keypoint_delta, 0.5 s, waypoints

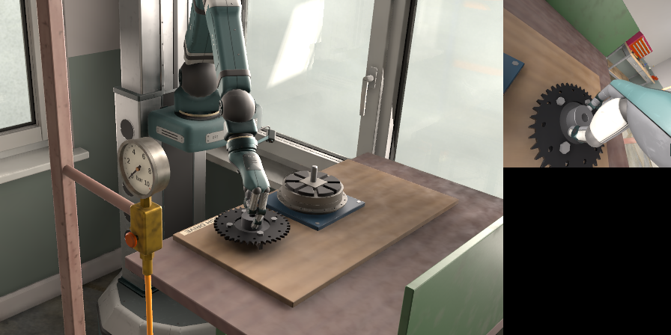R 27 648 1223, -8 100 -4, 36 0 -93, 22, tips 22 21 124, 14 74 125, 7 44 63. Base. Camera 705, 2 40 92, 100 -4 0

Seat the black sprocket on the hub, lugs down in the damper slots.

R510463506489498475483499507t493534488i507464487m500500500 B500500500
